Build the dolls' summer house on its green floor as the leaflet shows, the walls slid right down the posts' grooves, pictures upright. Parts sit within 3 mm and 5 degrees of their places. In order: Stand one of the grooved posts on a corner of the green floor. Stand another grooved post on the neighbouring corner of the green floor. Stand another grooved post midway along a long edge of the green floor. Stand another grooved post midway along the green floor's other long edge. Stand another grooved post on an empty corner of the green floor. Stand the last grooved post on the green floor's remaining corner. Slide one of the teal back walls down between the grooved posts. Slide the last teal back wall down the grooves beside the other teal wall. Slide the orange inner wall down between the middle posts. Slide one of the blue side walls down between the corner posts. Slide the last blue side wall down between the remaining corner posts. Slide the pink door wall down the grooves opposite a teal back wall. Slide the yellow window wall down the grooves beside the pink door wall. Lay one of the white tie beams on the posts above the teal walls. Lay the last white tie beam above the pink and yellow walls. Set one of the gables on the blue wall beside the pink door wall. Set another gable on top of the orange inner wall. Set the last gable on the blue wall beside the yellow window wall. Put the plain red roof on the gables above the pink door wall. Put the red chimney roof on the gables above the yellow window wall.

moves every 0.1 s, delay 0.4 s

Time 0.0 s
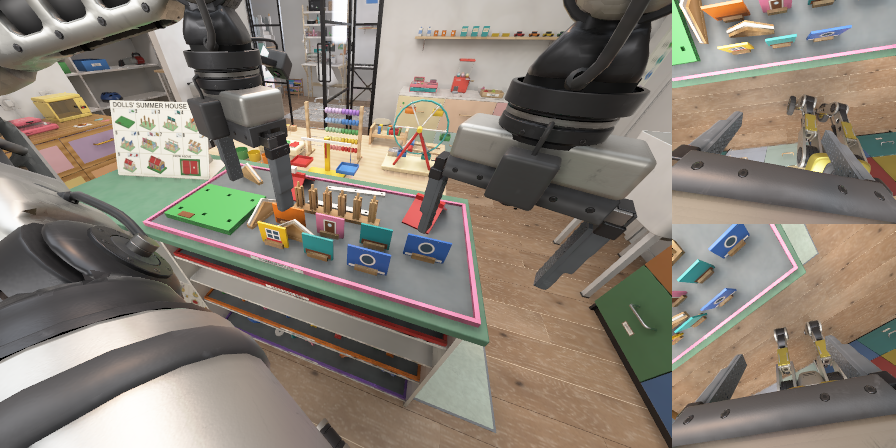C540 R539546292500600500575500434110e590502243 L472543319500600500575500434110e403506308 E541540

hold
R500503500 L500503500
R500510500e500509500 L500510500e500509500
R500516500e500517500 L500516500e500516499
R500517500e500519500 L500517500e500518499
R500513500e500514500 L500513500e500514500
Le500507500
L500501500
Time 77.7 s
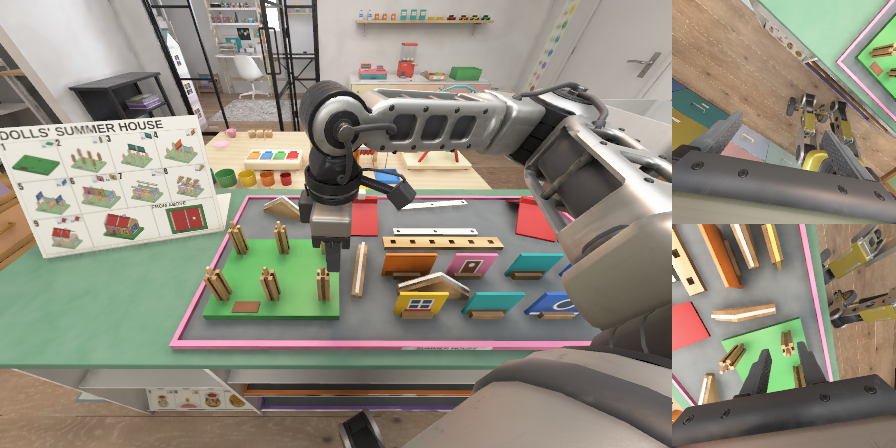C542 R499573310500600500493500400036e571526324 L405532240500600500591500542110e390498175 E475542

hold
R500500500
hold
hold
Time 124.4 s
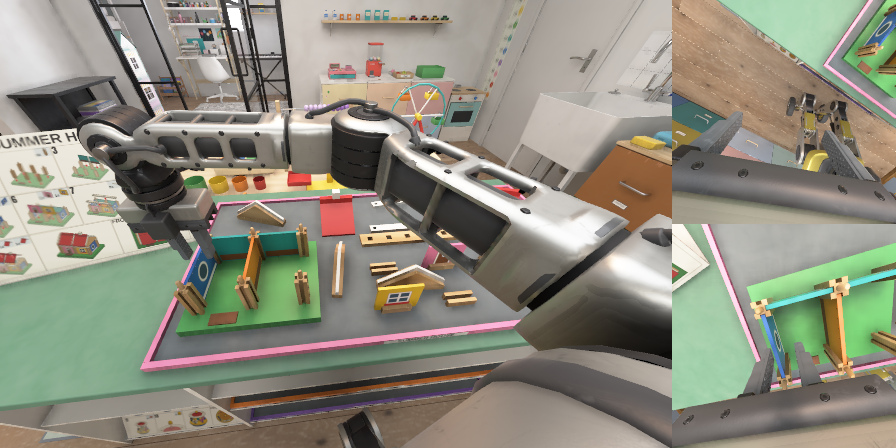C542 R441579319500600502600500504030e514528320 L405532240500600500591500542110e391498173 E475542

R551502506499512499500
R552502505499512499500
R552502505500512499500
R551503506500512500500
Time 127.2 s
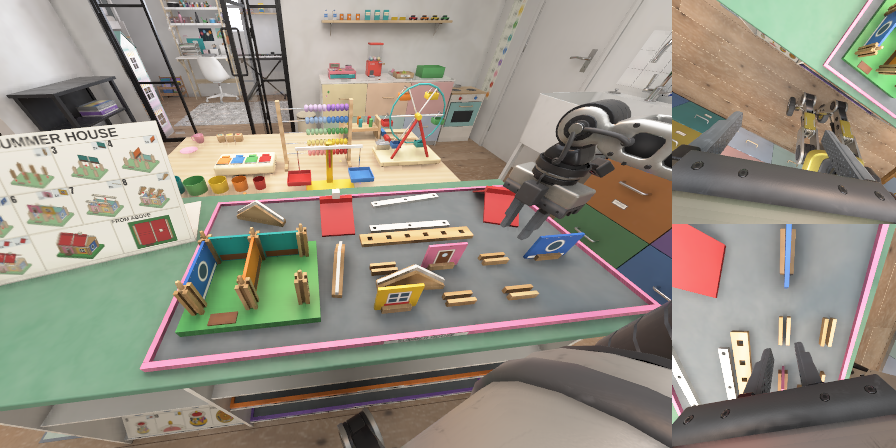C542 R597583336500600500534500406030e622530269 L405532240500600500591500542110e391498173 E475542

R533504504500508499500e500502503
R522506503500506500500e500504503
R513510502
R505516501501501499500
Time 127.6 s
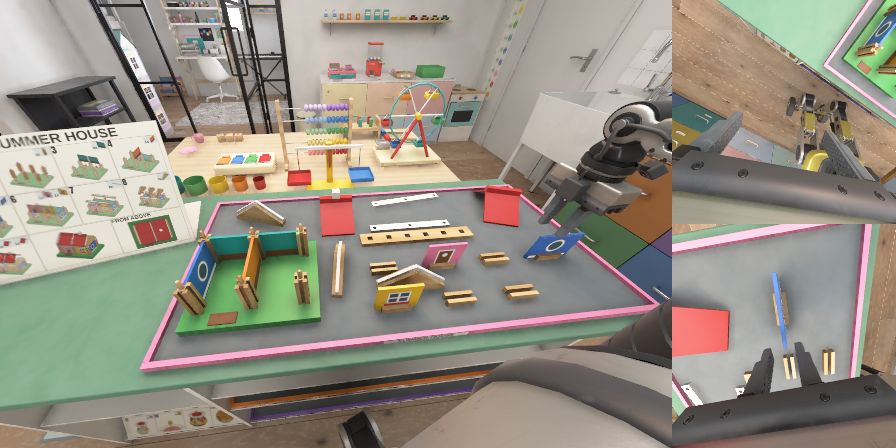C542 R621584339500600500516500401030e622529267 L405532240500600500591500542110e391498173 E475542

R500522500
R500527500
R500525501
R500518500
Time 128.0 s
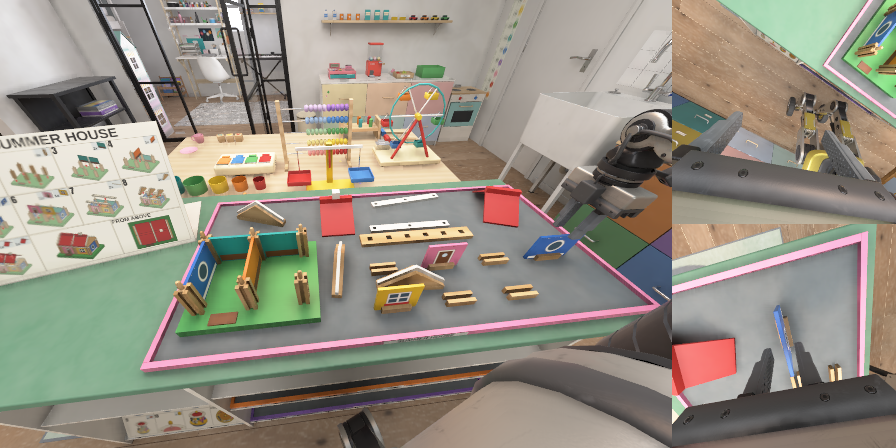C542 R628587340500600500510500401030e622530268 L405532240500600500591500542110e391498173 E475542

R500510499
hold
hold
R500500500
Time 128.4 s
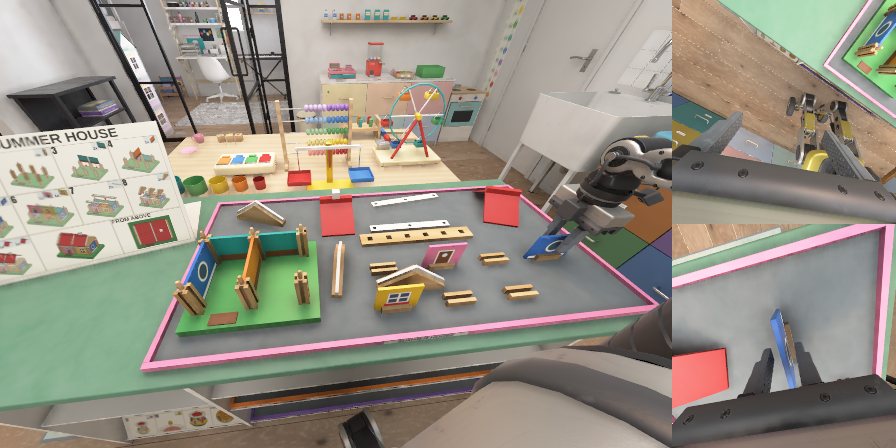C542 R628599340500600500510500400030e622530269 L405532240500600500591500542110e391498172 E475542

hold
hold
R500500499500499500500
R500500499500499500470
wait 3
R500495500
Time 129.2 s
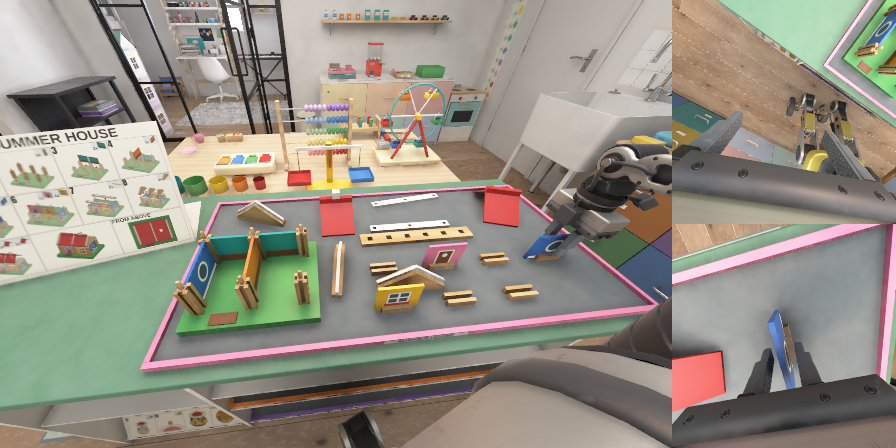C542 R628600339500600500511500401030e622530269 L405532240500600500591500542110e391498173 E475542

R500486500
R500478500
R500472500e501502498
R500472500
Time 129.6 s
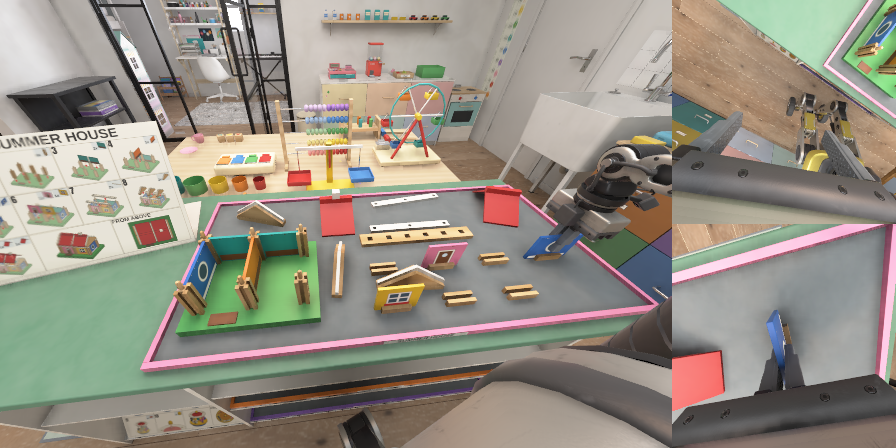C542 R628600339500600500511500401005e622530269 L405532240500600500591500542110e391498173 E475542

R500477500
R500485500
R500494500
hold
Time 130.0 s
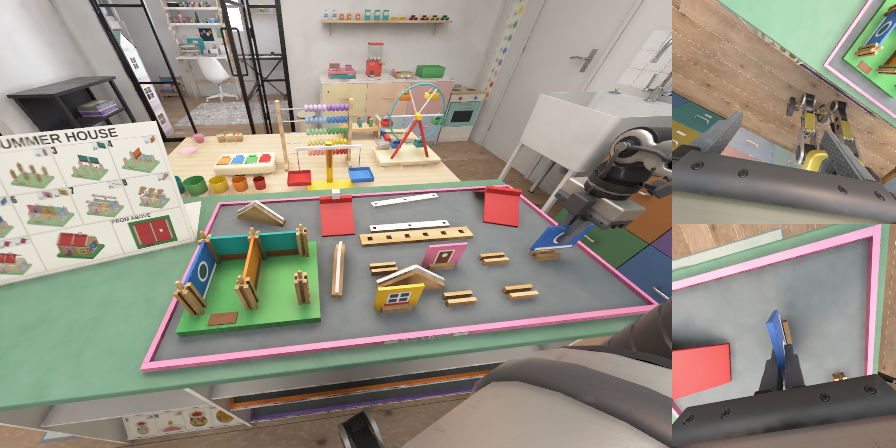C542 R628589340500600500511500401005e622530267 L405532240500600500591500542110e391498173 E475542

hold
R500500500
R498499500500499500500
R490498499500497500500
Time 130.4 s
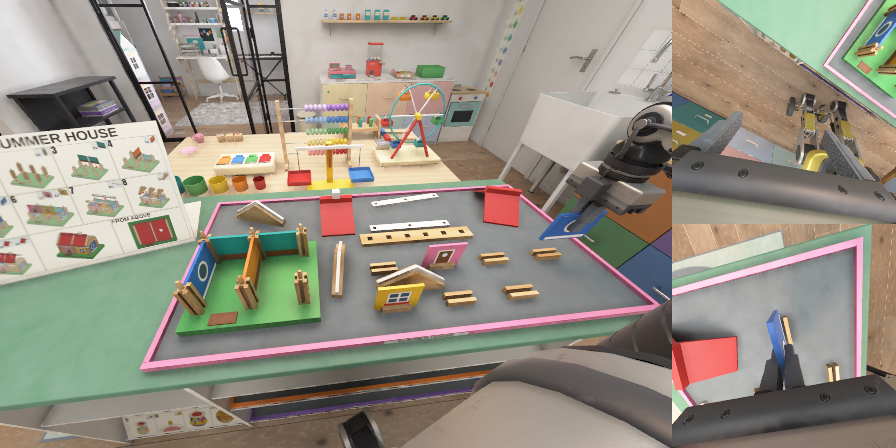C542 R628584339500600500511500401005e622530267 L405532240500600500591500542110e391498173 E475542

R480496498500494500500
R469493496499491500500
R461492495499488500500
R455491495500486500500e501504501
R452490495500485501500
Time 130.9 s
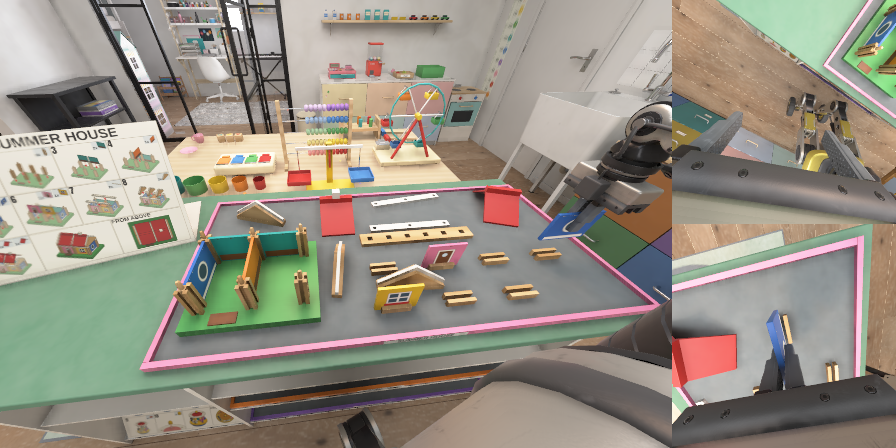C542 R625583339501600500514500401005e622530267 L405532240500600500591500542110e391498172 E475542

R451490494500485501500
R451490494499485500500
R451490495499484500500
R451491494500484501500
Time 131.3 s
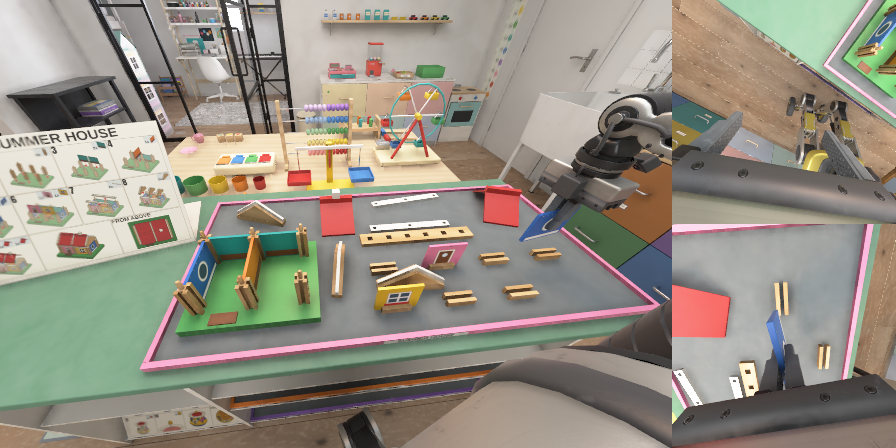C542 R610580337501600500530500405005e622530267 L405532240500600500591500542110e391498173 E475542

R451492494500485501500
R450493494500485501500
R450494495500485500500
R451495495500485500500
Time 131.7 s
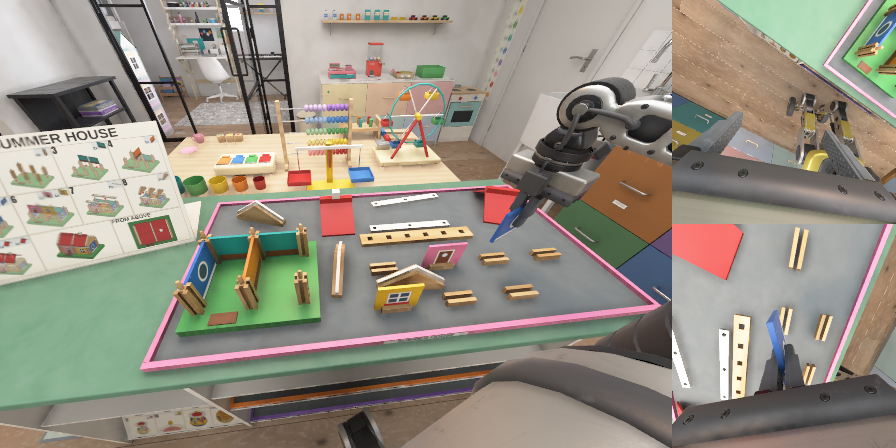C542 R588575335501600500552499415005e621530272 L405532240500600500591500542110e391498173 E475542

R450495494499485501500
R450495494499485501500
R451495494500484500500e474497537 Le500500501
R451495494500484500500
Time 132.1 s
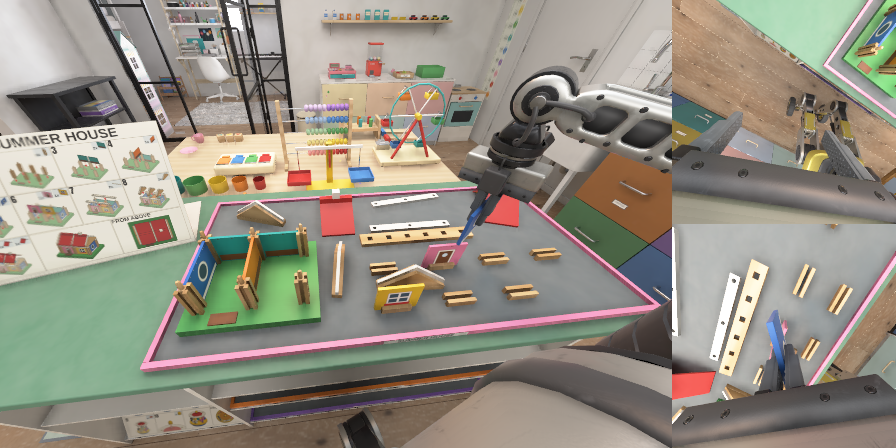C542 R563572332501600501573500431005e615530288 L405532240500600500591500542110e391498173 E475542

R450494495500485500500
R450495495500485501500
R450495494500485501500
R451495494500485501500
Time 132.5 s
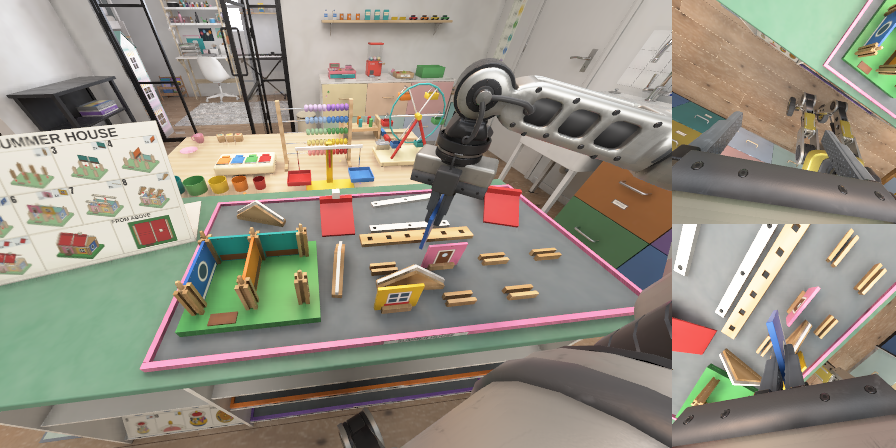C542 R541570329501600500587499451005e604529305 L405532240500600500591500542110e391498173 E475542

R451495495500485500500e456493524
R451495495500484500500
R450495494500484501500
R451496494500485501500
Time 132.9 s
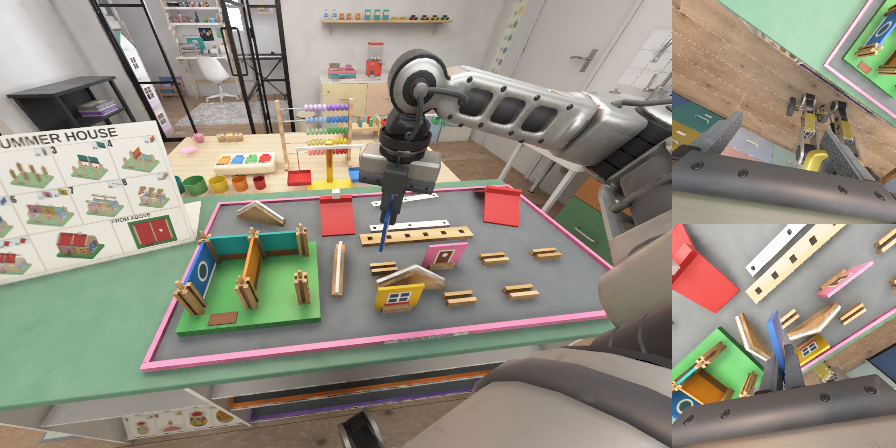C542 R518567327501600500596499472005e585528319 L405532240500600500591500542110e391498173 E475542

R457500495501487501500
R465505496501489501500
R478510497500493500500
R490513499500497500500
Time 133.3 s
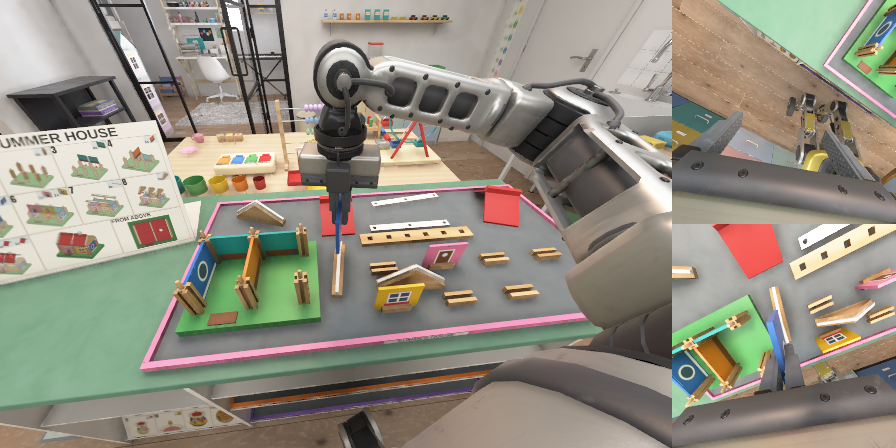C542 R496565324501600500600499496005e564525327 L405532240500600500591500542110e391498173 E475542

R497509500
hold
hold
hold
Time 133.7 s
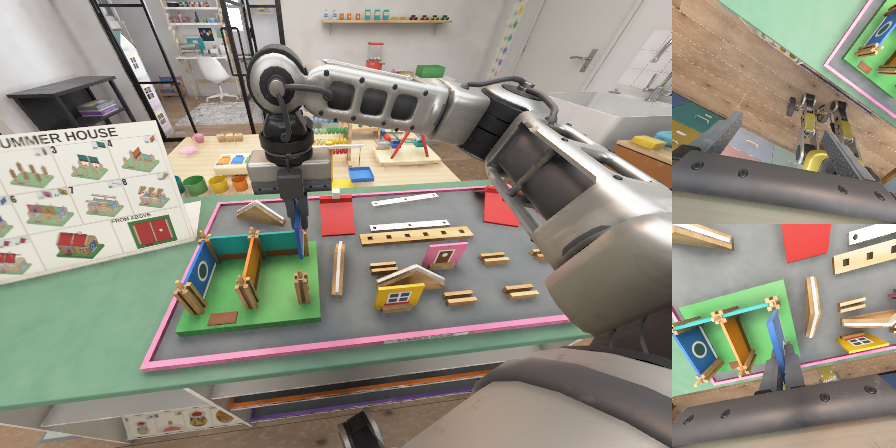C542 R483568323501600500599499510005e553526328 L405532240500600500591500542110e391498173 E475542

R500507500
R500513500
R500513500
R500510500
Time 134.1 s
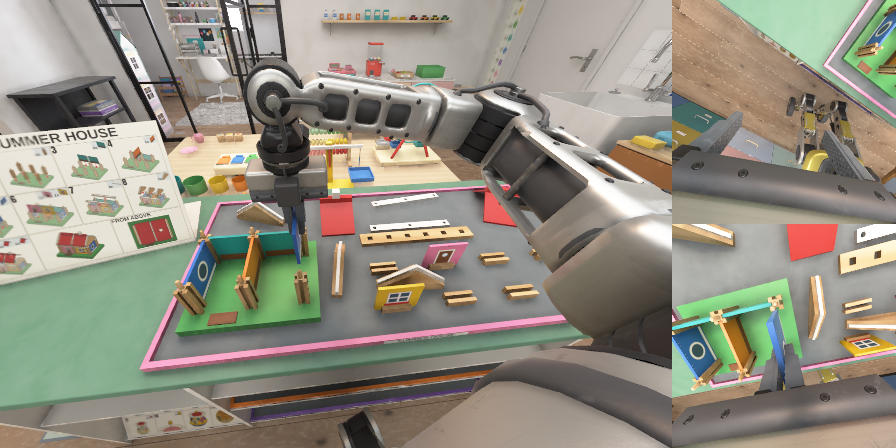C542 R483569323500600500599500511005e553527328 L405532240500600500591500542110e391498173 E475542

R500505500
hold
R500500500
hold
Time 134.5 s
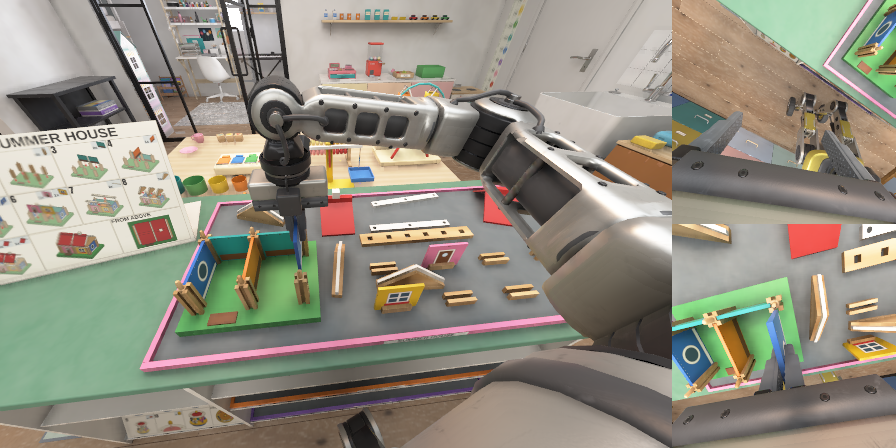C542 R483574323500600500599499511005e553529328 L405532240500600500591500542110e391498173 E475542

R500501500
R500504500
R500506500
R500504500
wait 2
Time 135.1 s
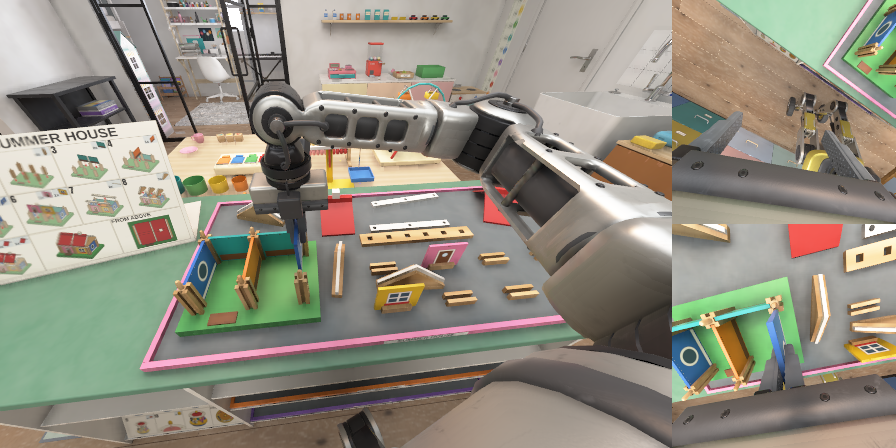C542 R483576323500600501599500510005e554530328 L405532240500600500591500542110e391498173 E475542

R500506500
R500512500
R501520500
R500525500
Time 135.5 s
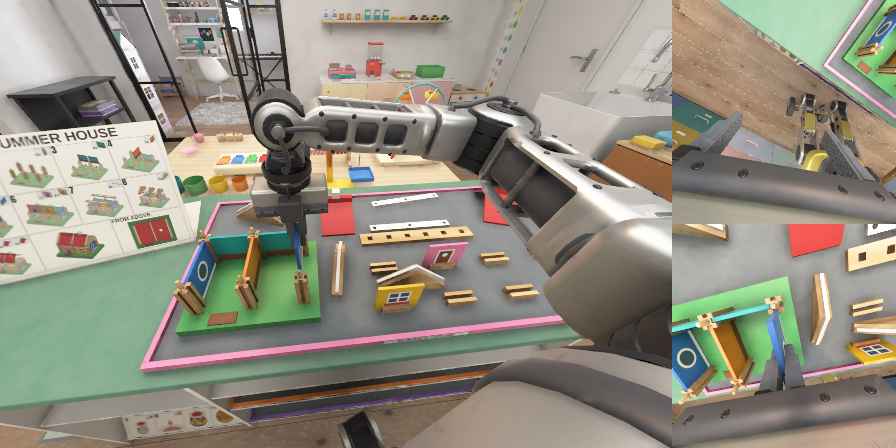C542 R483577323500600500599500511005e554531328 L405532240500600500591500542110e391498173 E475542

R500526500
R500525500
R500518500
R500512500
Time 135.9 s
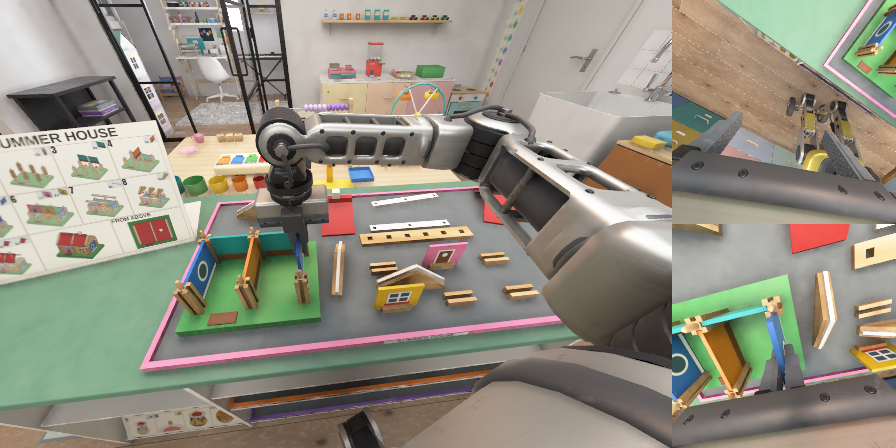C542 R483585323500600500599499510005e554535328 L405532240500600500591500542110e391498173 E475542

R500507500
R500504500
hold
hold
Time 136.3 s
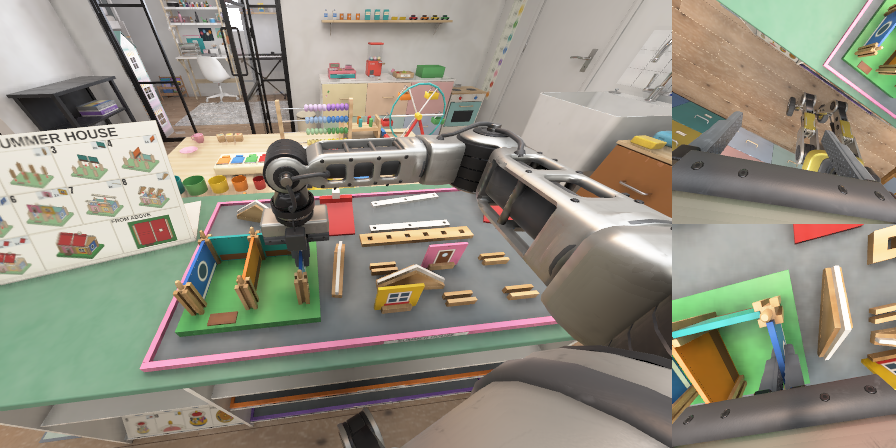C542 R483594323500600500599499511005e554539328 L405532240500600500591500542110e391498173 E475542

R500501500500500500515
hold
hold
hold
R500494500
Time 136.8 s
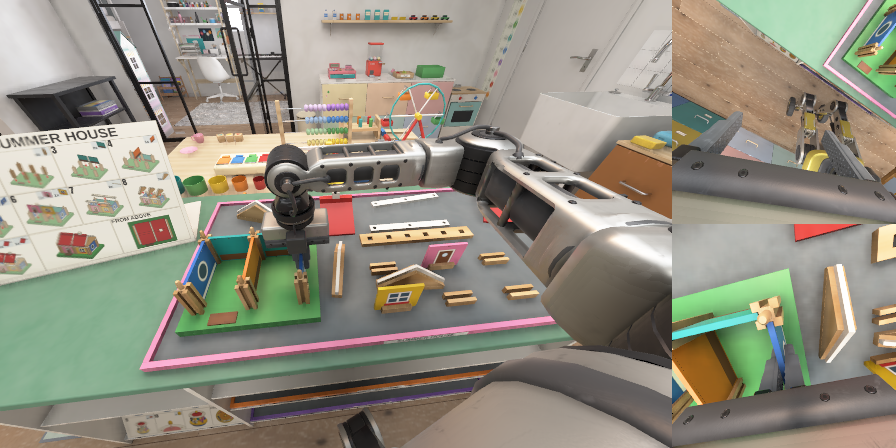C542 R483595323500600500599500511010e554539328 L405532240500600500591500542110e391498173 E475542

R500484500
R501473500500501500510e501484501
R504463500500502500500
R511467502500506500500
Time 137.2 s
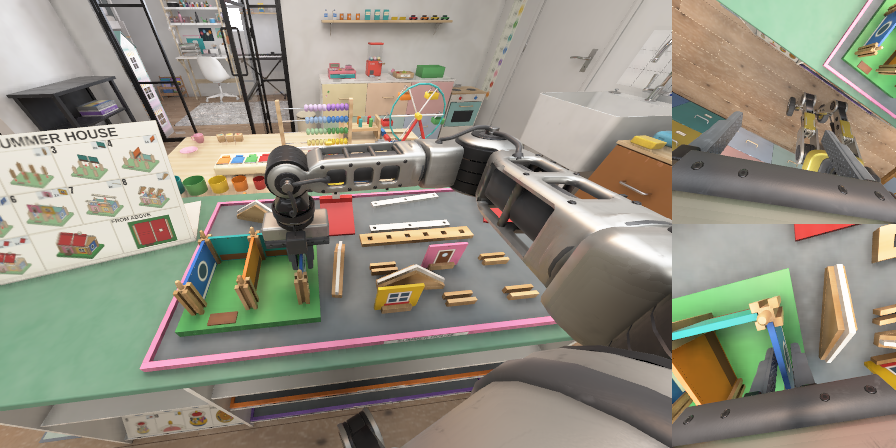C542 R483595323500600500599499511020e554539328 L405532240500600500591500542110e391498173 E475542

R522482503500512500500
R529494504500517500500
R531500504500518500500
R531502503500518500500
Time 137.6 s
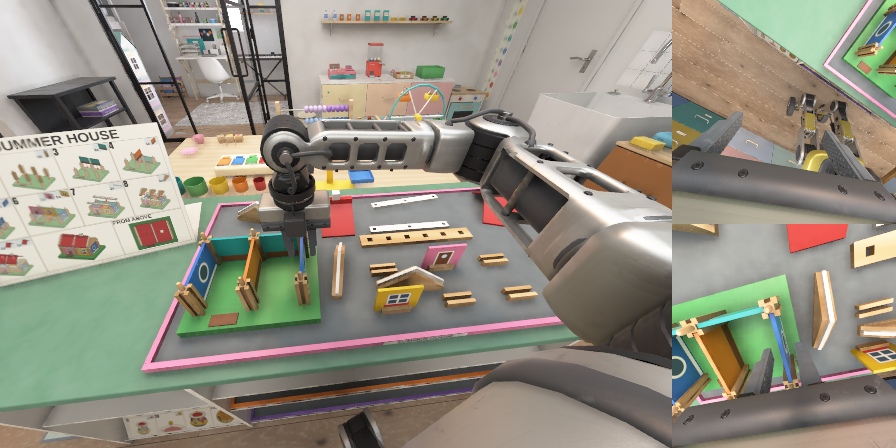C542 R484583323500600501600500508030e555534328 L405533240500600500591500542110e390499173 E475542

R531502504499518500500
R531502504499518500500
R531502504500518500500
R531503504500518499500
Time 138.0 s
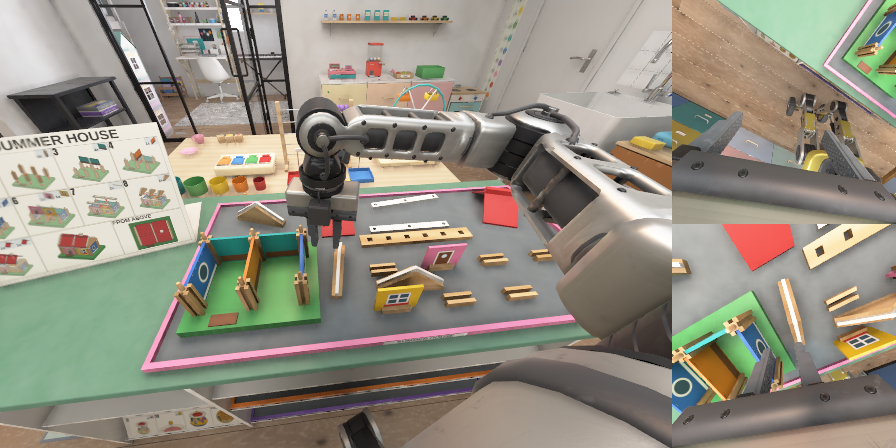C542 R497580325500600501599500483030e567532326 L405533240500600500591500542110e390499173 E475542

R531503504500518499500
R531502504500518500500
R532502504500518500500
R532502503500517500500
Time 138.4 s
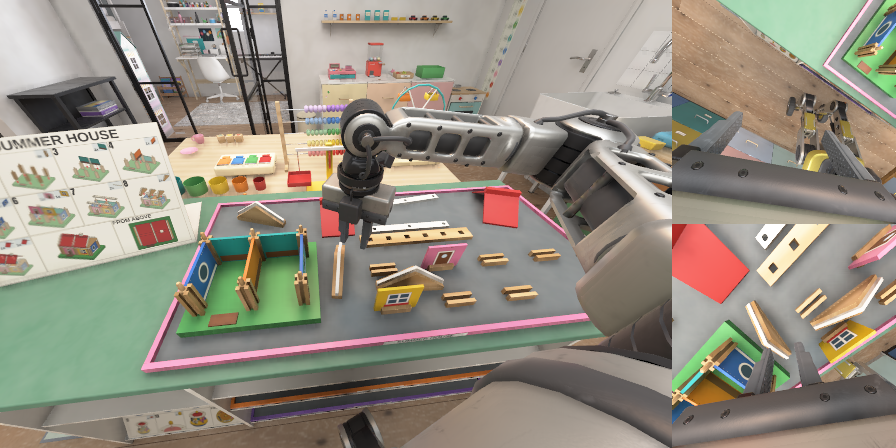C542 R512581326500600500588500453030e584533320 L405533240500600500591500542110e390499173 E475542

R531502504500517500500
R530503504499518500500
R530503504499518500500
R531502504500518499500
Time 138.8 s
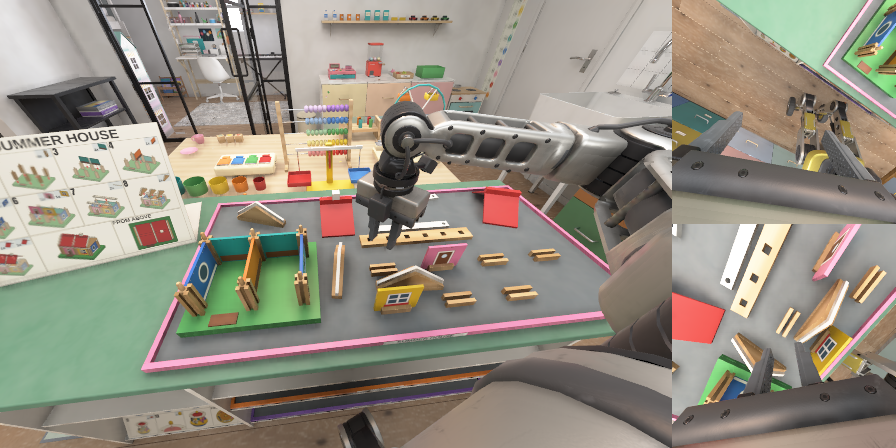C542 R526582328500600501572501430030e597533311 L405533240500600500591500542110e390499173 E475542

R532502504500518499500
R532502504500518500500
R531502504500518500500
R529502503500517500500
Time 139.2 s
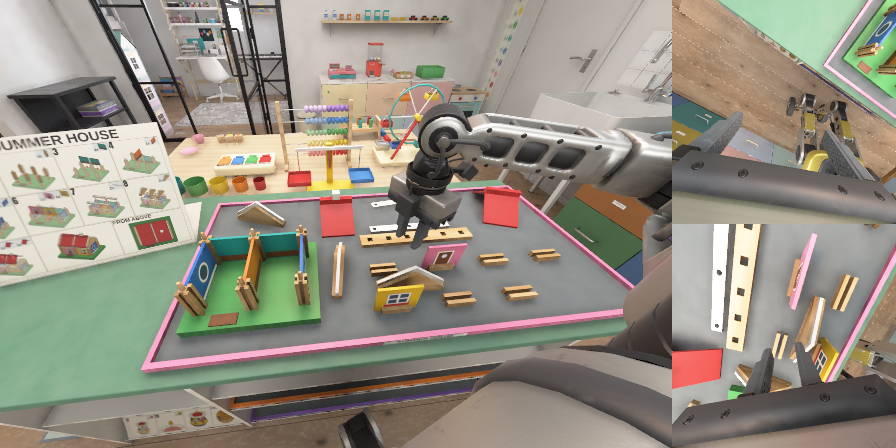C542 R540583330500600500550500413030e606532302 L405533240500600500591500542110e390499173 E475542

R526503503500515500500
R520505503500511499500e507502486
R514507502500508499500
R508510501500505500500
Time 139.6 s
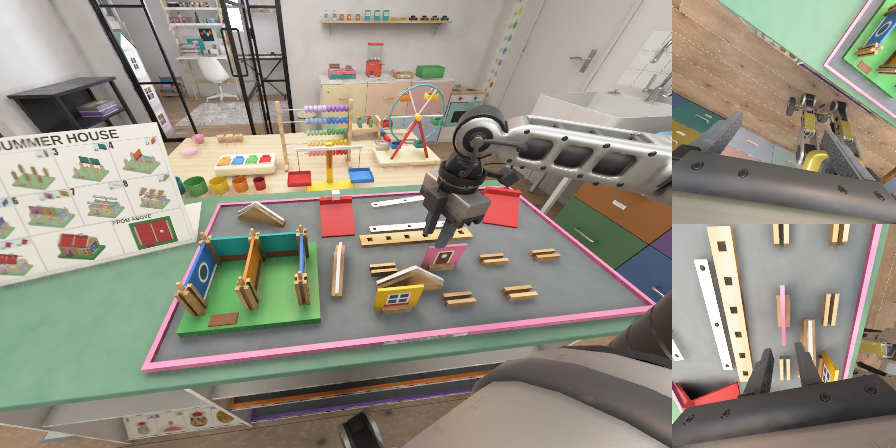C542 R554584331500600500524500403030e614531291 L405533240500600500591500542110e390499173 E475542

R503515500
R500522500
R500527500
R500525500
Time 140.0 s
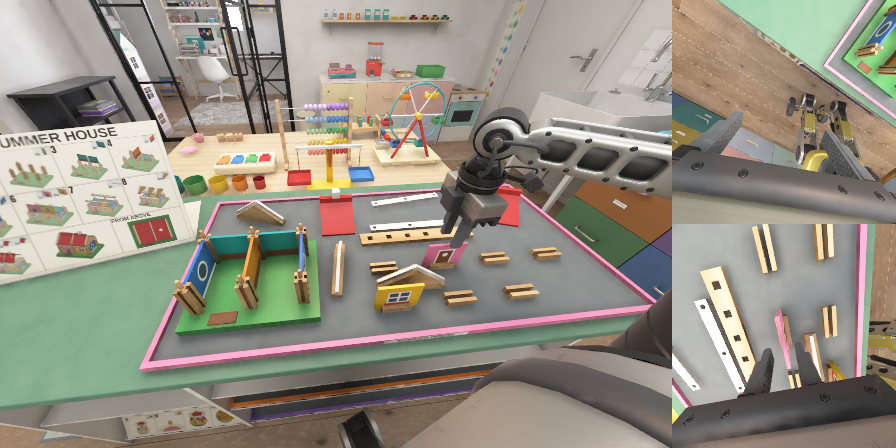C542 R560585332500600500512500401030e616530287 L405532240500600500591500542110e391498173 E475542

R500518500
R500510500
R500504500
hold
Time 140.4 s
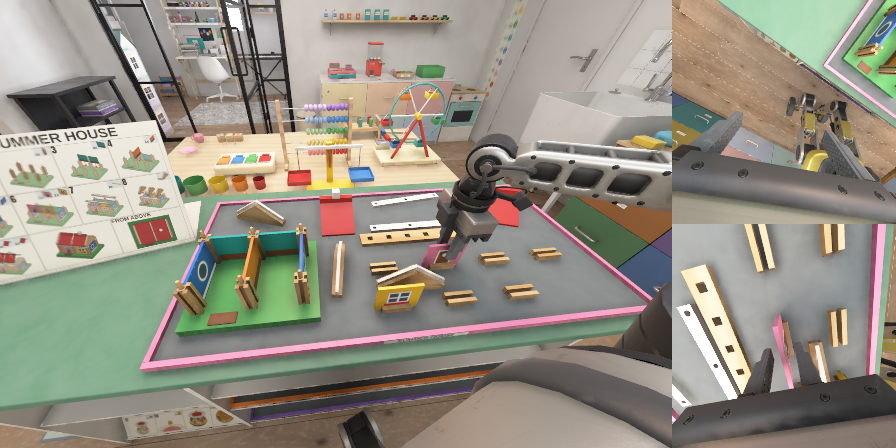C542 R561597332500600500511500401030e616531287 L405532240500600500591500542110e391498173 E475542

hold
R500500500500500500470
hold
hold
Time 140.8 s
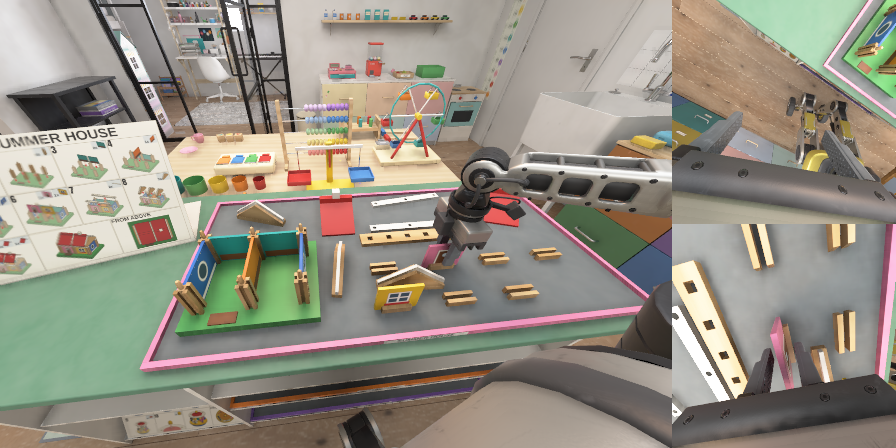C542 R561600332500600500511500401030e616531288 L405532240500600500591500542110e391498173 E475542

hold
R500498500
R500491500
R500482500
R500475500
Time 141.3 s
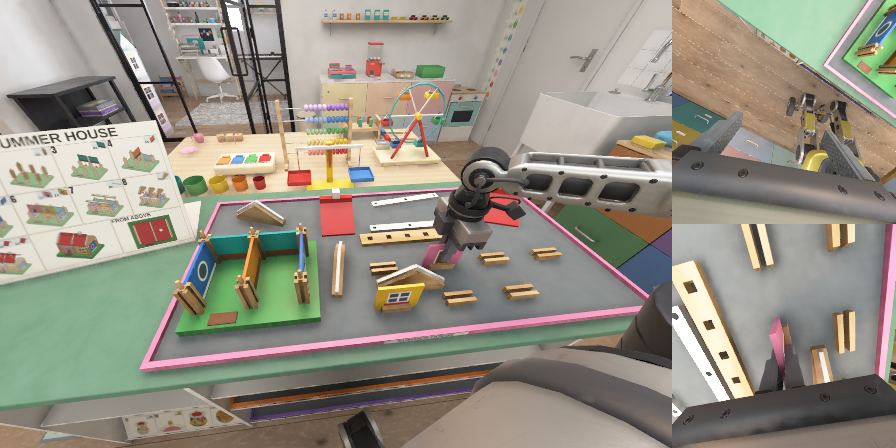C542 R561599332500600500511500401005e616531288 L405532240500600500591500542110e391498173 E475542

R500471500
R500474500
R500480500
R500489500
